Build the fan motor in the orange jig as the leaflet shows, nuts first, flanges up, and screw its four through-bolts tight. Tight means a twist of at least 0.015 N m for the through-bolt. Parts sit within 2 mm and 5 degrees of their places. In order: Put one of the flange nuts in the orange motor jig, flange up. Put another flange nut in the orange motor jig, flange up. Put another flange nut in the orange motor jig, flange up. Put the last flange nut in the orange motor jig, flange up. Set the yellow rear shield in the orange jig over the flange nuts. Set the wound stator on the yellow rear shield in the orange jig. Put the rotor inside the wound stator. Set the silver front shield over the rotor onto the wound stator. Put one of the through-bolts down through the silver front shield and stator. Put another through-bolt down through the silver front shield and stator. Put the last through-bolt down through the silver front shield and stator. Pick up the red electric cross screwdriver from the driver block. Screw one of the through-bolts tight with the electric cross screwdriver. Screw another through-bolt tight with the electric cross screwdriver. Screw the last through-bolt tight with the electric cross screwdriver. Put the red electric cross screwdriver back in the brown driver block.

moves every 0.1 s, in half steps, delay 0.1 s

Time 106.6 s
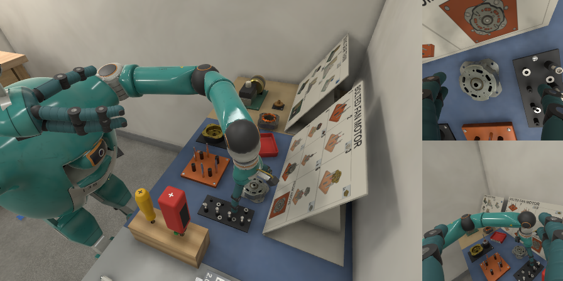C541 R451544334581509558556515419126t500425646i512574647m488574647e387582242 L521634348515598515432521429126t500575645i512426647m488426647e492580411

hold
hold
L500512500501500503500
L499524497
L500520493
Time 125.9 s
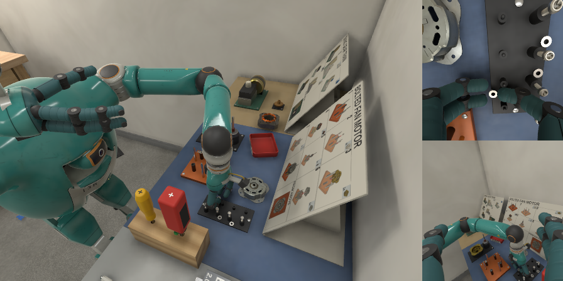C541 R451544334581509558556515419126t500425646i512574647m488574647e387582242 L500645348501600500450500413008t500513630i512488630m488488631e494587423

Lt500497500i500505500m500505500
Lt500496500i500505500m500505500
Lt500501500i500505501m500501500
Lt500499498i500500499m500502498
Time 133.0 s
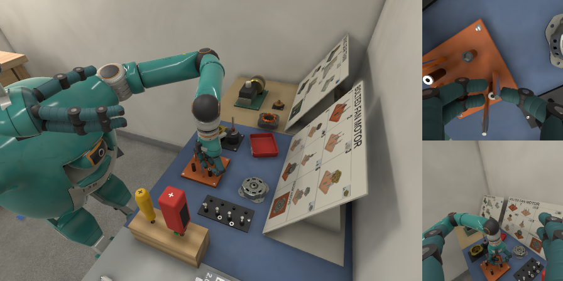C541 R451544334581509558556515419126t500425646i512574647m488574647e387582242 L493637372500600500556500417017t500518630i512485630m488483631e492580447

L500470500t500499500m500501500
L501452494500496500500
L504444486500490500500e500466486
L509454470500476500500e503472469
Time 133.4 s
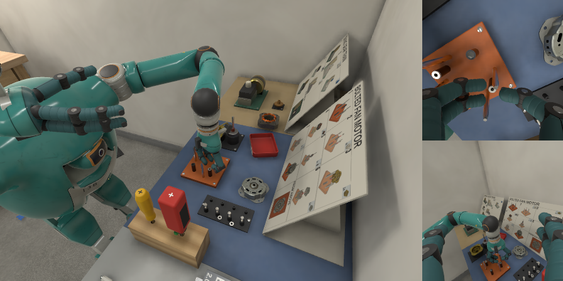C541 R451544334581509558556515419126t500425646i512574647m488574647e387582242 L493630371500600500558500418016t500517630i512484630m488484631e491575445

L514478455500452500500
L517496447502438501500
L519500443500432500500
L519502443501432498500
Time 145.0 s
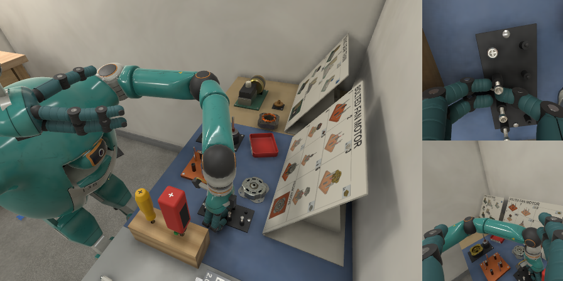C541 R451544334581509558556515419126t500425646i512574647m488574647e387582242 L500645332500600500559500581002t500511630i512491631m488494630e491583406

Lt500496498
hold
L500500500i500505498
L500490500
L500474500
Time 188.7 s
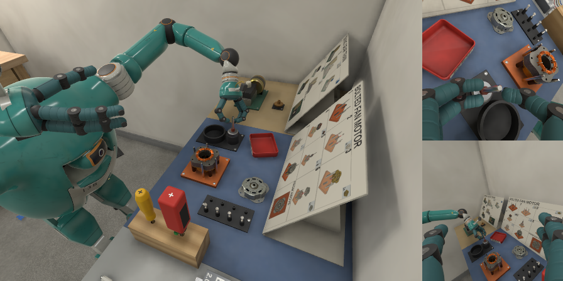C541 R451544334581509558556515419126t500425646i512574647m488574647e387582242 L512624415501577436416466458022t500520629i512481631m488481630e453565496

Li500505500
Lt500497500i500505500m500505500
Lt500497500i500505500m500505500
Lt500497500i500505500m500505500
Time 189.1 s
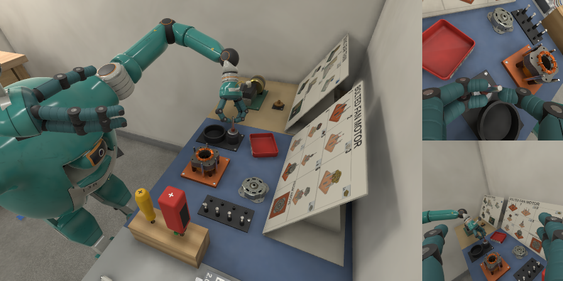C541 R451544334581509558556515419126t500425646i512574647m488574647e387582242 L512624414501577436416466458009t500514629i512488631m488488630e453565496

Lt500497500i500505500m500505500
Lt500496500i500505500m500505500
Lt500496500i500505500m500505500
Lt500500499i500501500m500500499
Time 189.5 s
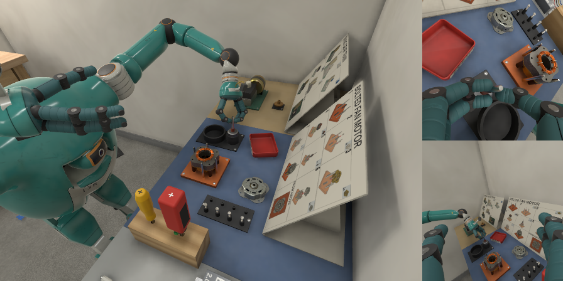C541 R451544334581509558556515419126t500425646i512574647m488574647e387582242 L513624415501577436416466458001t500511630i512492631m488494631e453565496

Lt500499498i500502498m500500499
Lt500497497i500503497m500501498
Lt500496497i500504497
Lt500495498i500505498m500503499
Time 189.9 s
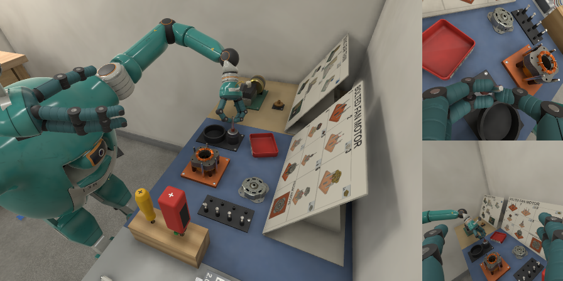C541 R451544334581509558556515419126t500425646i512574647m488574647e387582242 L513624415501577436416466458000t500511628i512493630m488495629e453565496

hold
Li500505498
Li500506497m500502500
L500490500
L500470500
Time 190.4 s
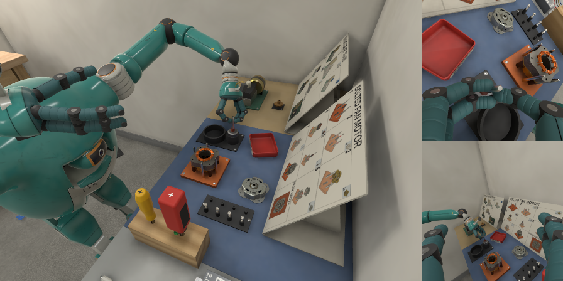C541 R451544334581509558556515419126t500425646i512574647m488574647e387582242 L512624415501577436416466458000t500510629i512492631m488497629e453565496

L500454500
L500450500
L496448495
L490448486500504500500
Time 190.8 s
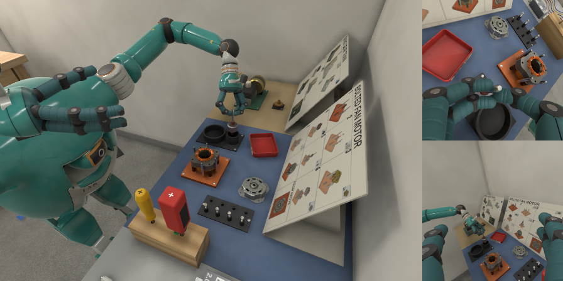C541 R451544334581509558556515419126t500425646i512574647m488574647e387582242 L512614414501577436416466458000t500509629i512493631m488498629e452564496

L479458470500508500500
L464474452499510502500
L454484438499510502500
L451488434500510500500
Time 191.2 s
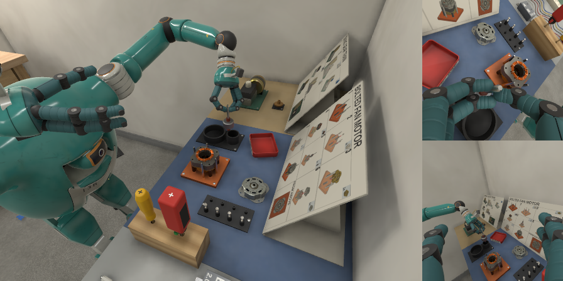C541 R451544334581509558556515419126t500425646i512574647m488574647e387582242 L505607405497577436413466464000t500509629i512493631m488498629e454564495

L452488437500512500500
L452488437500512500500i500507496
L452488437500512500500
L452488437499512502500
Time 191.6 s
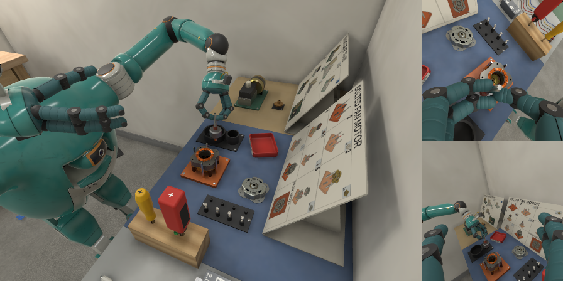C541 R451544334581509558556515419126t500425646i512574647m488574647e387582242 L495605391491577437410466471000t500510629i512493631m488498629e459563491

L458492443499510502500e526484474
L466498456498508499500e521488478
L479498470e514494485
L490502489
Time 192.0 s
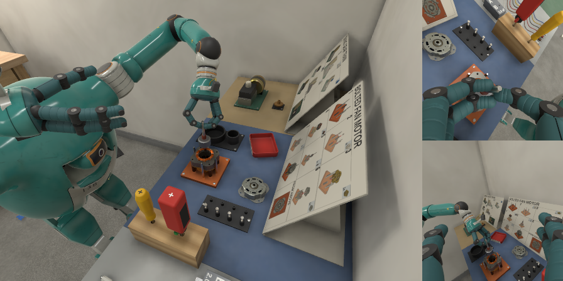C541 R451544334581509558556515419126t500425646i512574647m488574647e387582242 L487604381488577437409466477000t500510629i512493631m488498629e464561486

hold
hold
hold
L503514499503500499500
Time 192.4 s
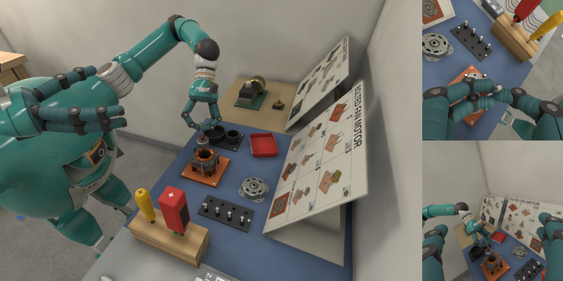C541 R451544334581509558556515419126t500425646i512574647m488574647e387582242 L487604381488576437409466477000t500510629i512493631m488498629e464560486

L503532499506500499500
L503540499
L500540500
L500538500
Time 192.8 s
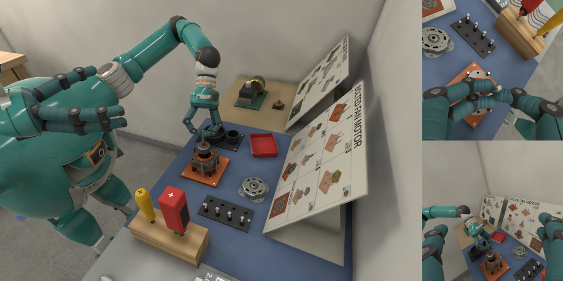C541 R451544334581509558556515419126t500425646i512574647m488574647e387582242 L488611380488578439409467476000t500510629i512493631m488498629e465561485

L499534502
L499520502
L500506500
hold
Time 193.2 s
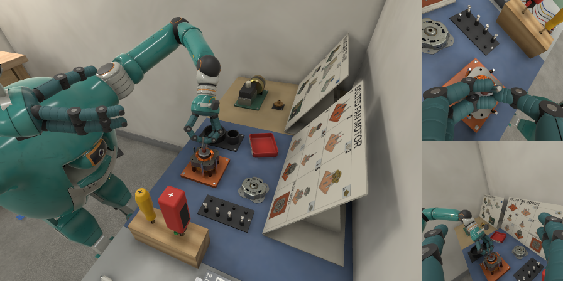C541 R451544334581509558556515419126t500425646i512574647m488574647e387582242 L487617381488578438409467476000t500510629i512493631m488498629e466563485

hold
L500502500
L499506502498500499500
L499510502
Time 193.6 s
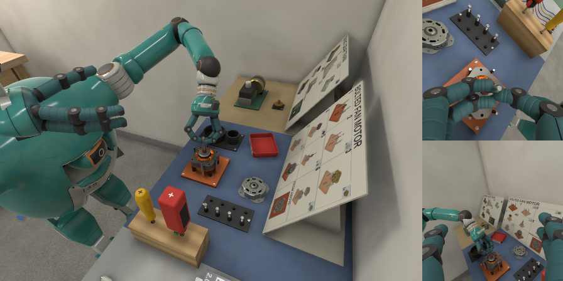C541 R451544334581509558556515419126t500425646i512574647m488574647e387582242 L487618381488578438409467476000t500510629i512493631m488498629e466563485

L499512502
L500512500
L500510500t500497499i500508495
L500506500
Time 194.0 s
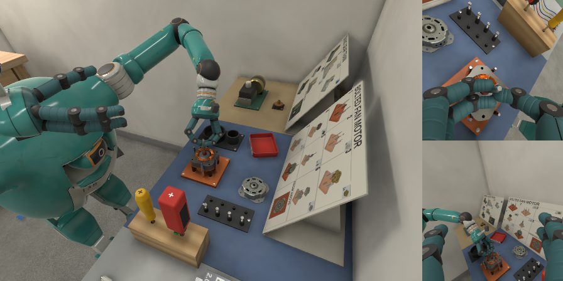C541 R451544334581509558556515419126t500425646i512574647m488574647e387582242 L487620381488577438409467476000t500510629i512493631m488498629e466563485

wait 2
L500500500t500497499i500506497
Lt500499500i500502499
Lt500501500i500499500m500499500
Lt500502500i500498500m500497500
Lt500504499i500497499m500496500
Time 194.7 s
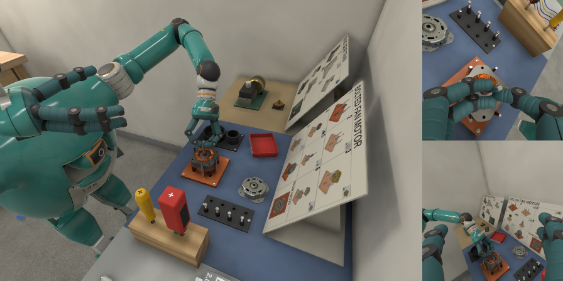C541 R451544334581509558556515419126t500425646i512574647m488574647e387582242 L487621381488578438409467476000t500511630i512492631m488498629e466563485

Lt500505499i500496499m500495500
Lt500511500i500489499m500487501
Lt500507500i500491500m500487501
Lt500504500m500490501
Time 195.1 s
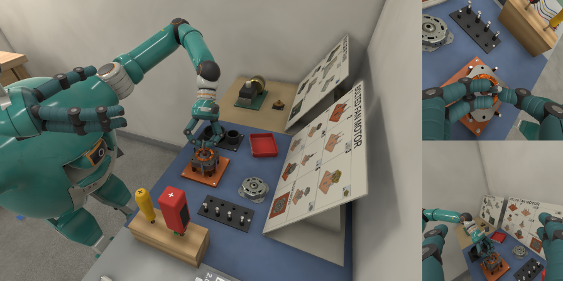C541 R451544334581509558556515419126t500425646i512574647m488574647e387582242 L487621381488578438409467476015t500519629i512485630m488489629e466563485

Lm500495501
hold
hold
L502498501
L501488510
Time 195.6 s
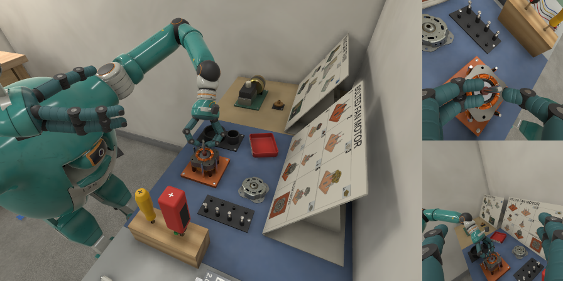C541 R451544334581509558556515419126t500425646i512574647m488574647e387582242 L487621381488578438409467476022t500521629i512481631m488482630e466563485

L504476519
L504470524
L503474521
L502484513
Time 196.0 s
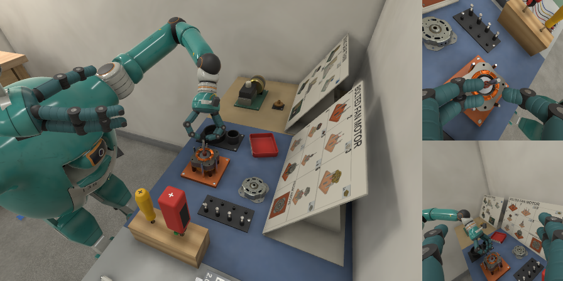C541 R451544334581509558556515419126t500425646i512574647m488574647e387582242 L488615385489578438409467476022t500521629i512481631m488482630e462563488

hold
hold
hold
L512472489509502496500t500507500i500492500m500491500
L528448477520504494500t500514503i500484505m500483505
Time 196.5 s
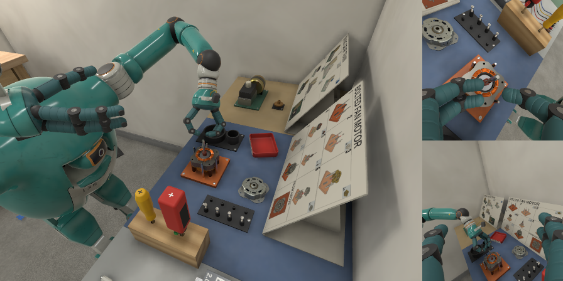C541 R451544334581509558556515419126t500425646i512574647m488574647e387582242 L488614386488578439409467476022t500521629i512481631m488481630e463562487

L551456459526504493500t500516510i500476516m500476516e561470425
L570482445528504494500t500524516i500475515m500475515e571468401
L580494436530506493500t500519513e572472385
L583498434531506491500m500492503e564476375
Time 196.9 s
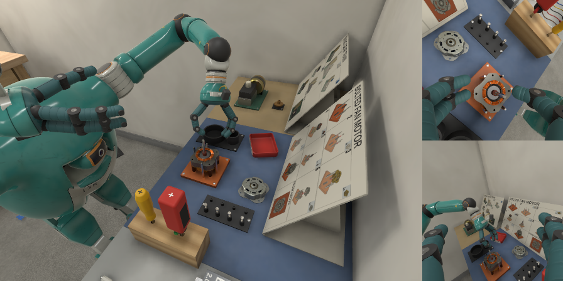C541 R451544334581509558556515419126t500425646i512574647m488574647e387582242 L501607376490589455406477474072t500543642i512454646m488454645e478556468

L581504435530506490500
L579512438530504490500
L570536445531504491500t500500499
L557560453529504492500
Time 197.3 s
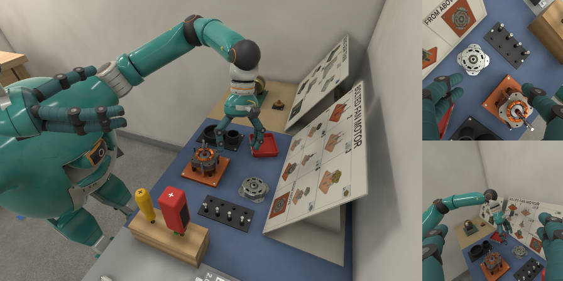C541 R451544334581509558556515419126t500425646i512574647m488574647e387582242 L516607365494596474404487474085t500551646i512450647m488449647e486554447

L543580465529504492500
L528588477527504491500e510526419
L516572486519504493500
L509548494510502495500
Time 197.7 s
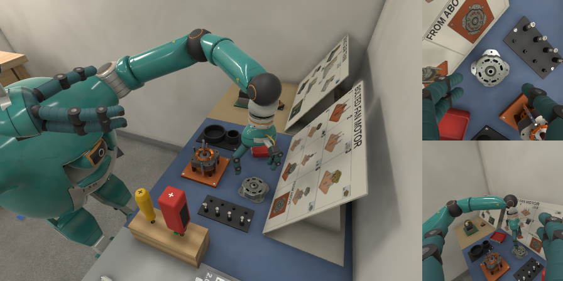C541 R451544334581509558556515419126t500425646i512574647m488574647e387582242 L526625357499600497403498476085t500551646i512450647m488449647e490560422

L504526498
hold
hold
hold
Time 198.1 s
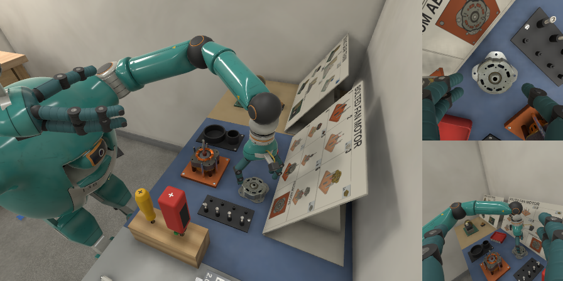C541 R451544334581509558556515419126t500425646i512574647m488574647e387582242 L527630356500600500403500476085t500551646i512450647m488449647e490562421

L497516505
L495532508500502500500
L496540507
L499538502
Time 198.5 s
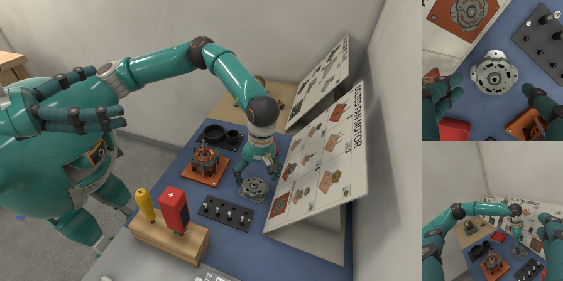C541 R451544334581509558556515419126t500425646i512574647m488574647e387582242 L526633357500600500403500477085t500551646i512450647m488449647e491563422

L500536500
L500532500
L500520500
hold
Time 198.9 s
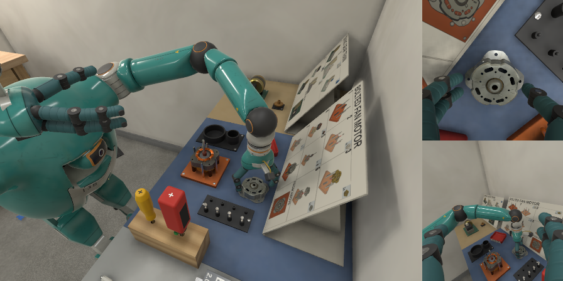C541 R451544334581509558556515419126t500425646i512574647m488574647e387582242 L526641358500600500403500477085t500551646i512450647m488449647e492567422

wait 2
Lt500495500i500505500m500505500
hold
Li500505500m500505500
Lt500498500i500505497m500505498
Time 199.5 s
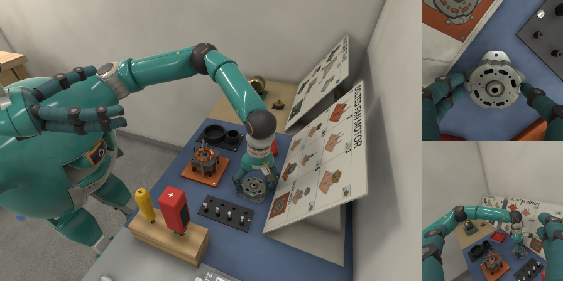C541 R451544334581509558556515419126t500425646i512574647m488574647e387582242 L526642358500600500403500477076t500547646i512454647m488454647e492567422

Li500505496m500505497
Lt500498500i500506494m500506494
Lt500497498i500505493m500505493
Lt500497497i500504493m500504493
Lt500499500i500500501m500500501
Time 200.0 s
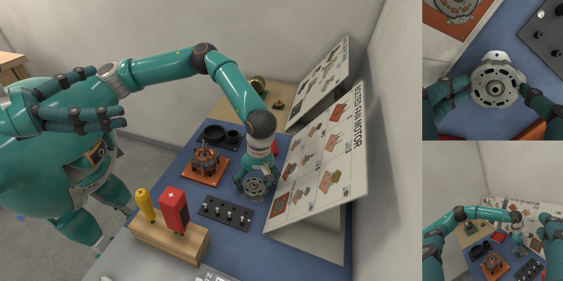C541 R451544334581509558556515419126t500425646i512574647m488574647e387582242 L526642358500600500403500477067t500545645i512462639m488461640e492567422

Lt500492501i500503502m500503502
Lt500484500i500508502m500508502
Lt500479498i500514499m500514499
Li500514498m500513498
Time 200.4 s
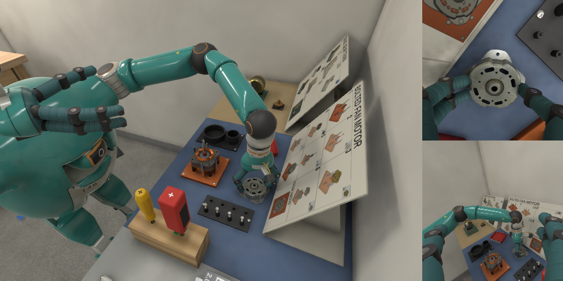C541 R451544334581509558556515419126t500425646i512574647m488574647e387582242 L526641358500600500403500477063t500542645i512463641m488463641e492567422

hold
hold
L496482502
L492458505500498500500
L486432508500496500500e489458517
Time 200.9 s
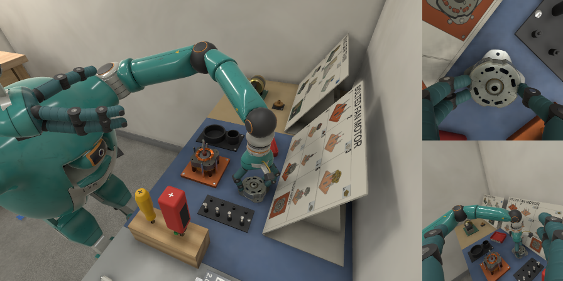C541 R451544334581509558556515419126t500425646i512574647m488574647e387582242 L525637358500600500403500476063t500542645i512463641m488463641e491565423

L479418511500496500500e488450516
L477410514500494500500
L476410516502494501500
L470414521502494501500
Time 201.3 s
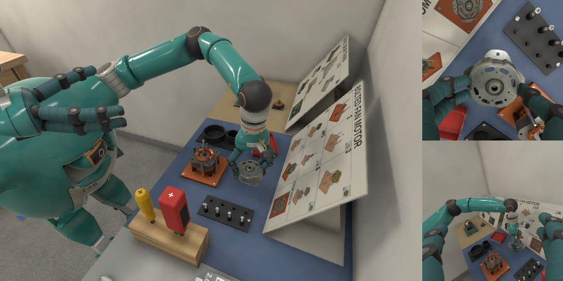C541 R451544334581509558556515419126t500425646i512574647m488574647e387582242 L521619361500600500404500472063t500542646i512463641m488463641e488555428

L458422526500494500500
L446438534500496500500
L435454540502496501500e478466555
L427472546501494503500e476472561
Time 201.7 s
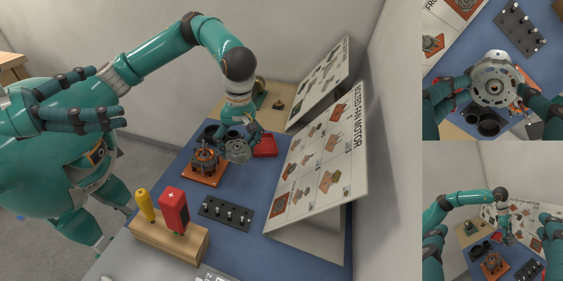C541 R451544334581509558556515419126t500425646i512574647m488574647e387582242 L509605368501600500405501469063t500542646i512463641m488463641e484547438

L423486549499494502500
L422496550500494500500
L427500546
L446508534501496503500
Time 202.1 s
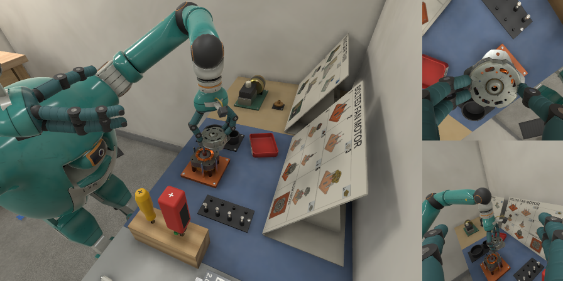C541 R451544334581509558557515419126t500425646i512574647m488574647e387582242 L493603378501600500406501465063t500542646i512463641m488463641e479545452

L468514520
L486510508
L496504502
L500500500
